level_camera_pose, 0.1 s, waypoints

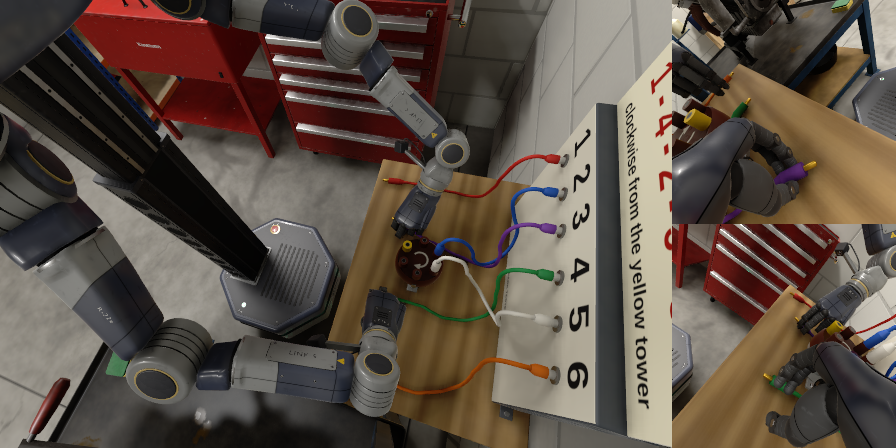R -9 727 127, -7 99 10, 26 -8 96, 27, tips 15 26 125, 24 68 125, 6 68 126, -10 40 66, -21 39 60. L 80 772 354, -4 100 3, 61 0 79, 11, tips 15 -34 124, 25 -59 125, 6 -60 125, -10 -40 63, -21 -40 57. Base. Camera 1586, -11 90 43, 99 13 0
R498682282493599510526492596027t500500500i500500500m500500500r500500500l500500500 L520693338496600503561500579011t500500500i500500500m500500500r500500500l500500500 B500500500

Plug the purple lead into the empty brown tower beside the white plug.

R498682282494599510527492596028r500500499l500501499 L520693339496600503560500580000t503469487i497515494m499514494r500500496l500500498
